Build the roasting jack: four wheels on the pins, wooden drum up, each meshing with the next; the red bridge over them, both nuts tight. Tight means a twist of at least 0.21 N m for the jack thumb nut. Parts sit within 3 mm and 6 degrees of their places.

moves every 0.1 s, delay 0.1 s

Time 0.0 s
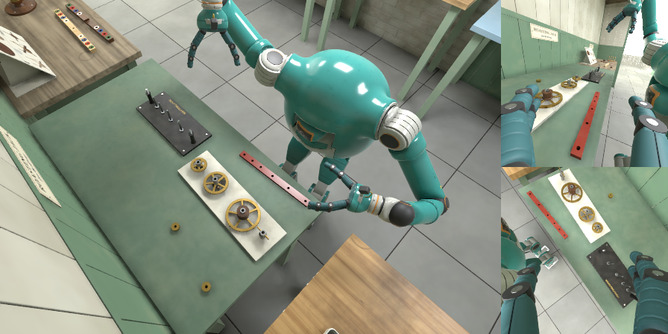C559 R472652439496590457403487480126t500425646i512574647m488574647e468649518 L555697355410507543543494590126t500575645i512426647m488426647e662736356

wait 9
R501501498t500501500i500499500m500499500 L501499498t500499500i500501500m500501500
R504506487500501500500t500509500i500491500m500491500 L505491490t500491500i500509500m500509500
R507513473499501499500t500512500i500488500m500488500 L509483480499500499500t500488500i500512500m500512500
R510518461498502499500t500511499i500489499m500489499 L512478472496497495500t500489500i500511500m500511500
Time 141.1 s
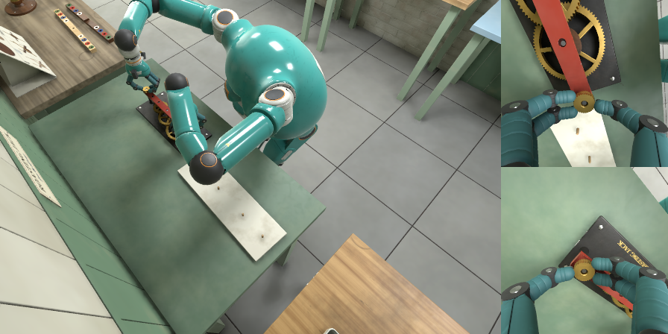C559 R392716473500600500600500497023t500478630i512518631m488519631e399665547 L444716420500600500593500537023t500521629i512480631m488483630e471666351

R500489500t500489500i500512500m500512500 L500489501t500512501i500489500m500487500
R499479500t500485506i500517507m500517508e502488499 L500478500t500514505i500484507m500482507e500495500
R497468501t500487508i500515508 L501468497t500513508i500487507m500486507e504483500
R494463502t500493506e501492499 L504463494500500500500m500491506e509476498
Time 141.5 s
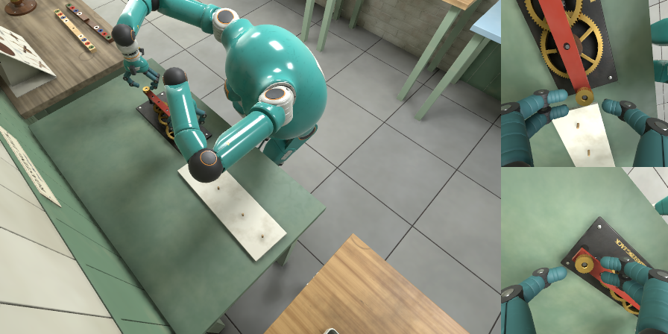C559 R392709473500600500600500497050t500465633i512532635m488533636e399662547 L444710420500600500593500538049t500534633i512467635m488468635e471665352

R488464504e503486497 L507464488i500497502e513480494
R483468504 L509468484m500498501e518484491
R482475504 L509475484
R485482504 L507481487
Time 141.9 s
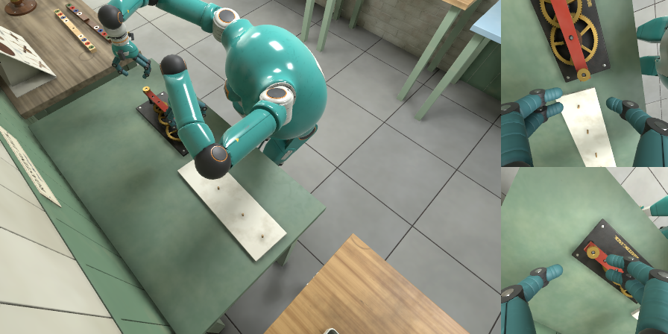C559 R386694475500600500600500497060t500461638i512538639m488538639e400655545 L448694414500600500593500538060t500539638i512462639m488462638e479655349

R491490503 L504490492
hold
L500500500
hold
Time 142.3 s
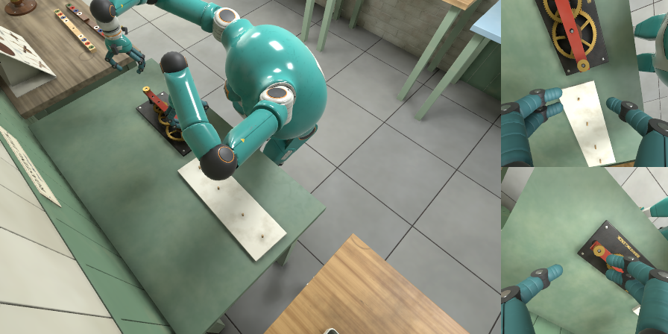C559 R383691476500600500600500497060t500461637i512538639m488538639e401654545 L449691412500600500593500538060t500539638i512462639m488462638e481654348

hold
hold
hold
hold
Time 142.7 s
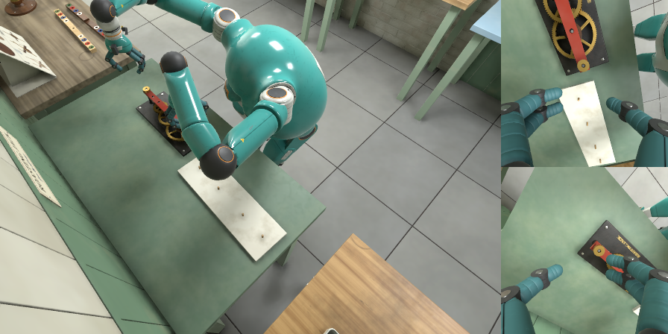C559 R383691475500600500600500497060t500461637i512538639m488538639e401654545 L449691412500600500593500538060t500539638i512462639m488462638e480654348

hold
hold
hold
hold
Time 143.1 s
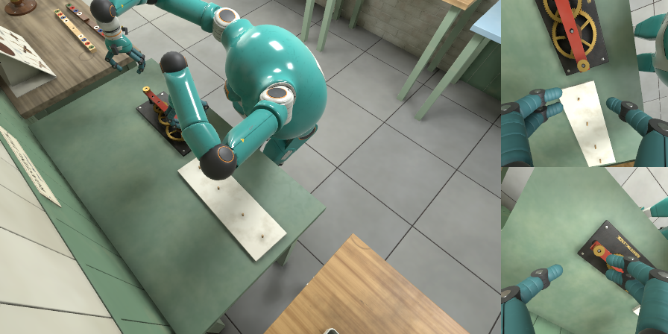C559 R383691475500600500600500497060t500461637i512538639m488538639e401654545 L449691412500600500593500538060t500539638i512462639m488462638e480654348

done
